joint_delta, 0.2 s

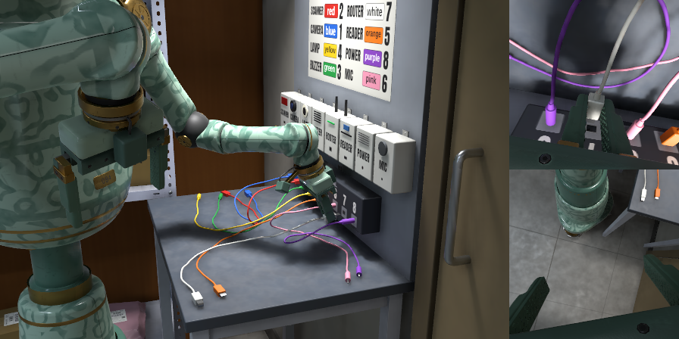R joints 75 59 -69 114 -114 116 -142, 358 -232 1165, -24 26 -93, 39 91 16, 110. L joints 12 29 -9 90 43 -97 78, 456 419 906, 28 26 -93, -64 77 2, 16. Torso joints 481. Base. Camera 766 -740 1394, -38 88 -30, 92 39 -2

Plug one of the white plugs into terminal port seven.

L500501502500502500499484 B500500500
